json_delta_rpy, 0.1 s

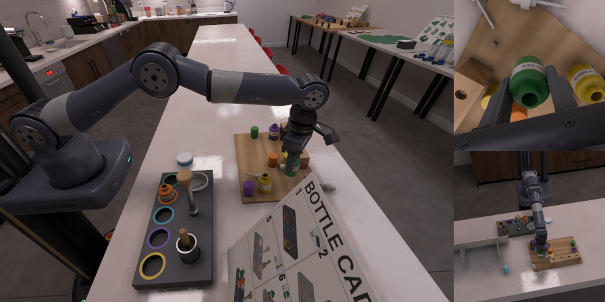R 731 -55 87, -1 0 -100, -62 -79 1, 40. Base. Camera 527 -490 508, 2 77 -63, 100 -6 -4

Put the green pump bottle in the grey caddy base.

{"arm": {"position": {"x": -18.0, "y": 0.2, "z": 12.2}, "grip": 0.01}}
